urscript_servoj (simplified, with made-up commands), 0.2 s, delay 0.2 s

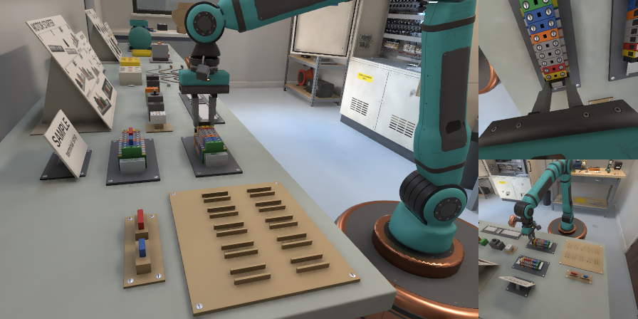R joints 20 9 99 0 71 79, 700 -232 55, 0 0 -100, 99 -16 0, 27. Camera 973 490 312, -42 -80 -42, -90 44 5
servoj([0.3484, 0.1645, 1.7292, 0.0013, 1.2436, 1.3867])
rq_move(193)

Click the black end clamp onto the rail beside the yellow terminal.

servoj([0.3469, 0.1768, 1.7669, 0.0008, 1.1932, 1.3885])
rq_move(255)
